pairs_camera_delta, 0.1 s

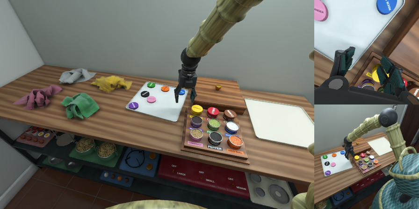R 149 -36 757, 1 76 65, 100 -1 0, 71. Base. Head 1 41. Camera 1382, 0 -75 -66

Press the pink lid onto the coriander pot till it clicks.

position x=-48 y=-11 z=+19 rotation rx=+0.3 ry=-3.5 rz=-2.8
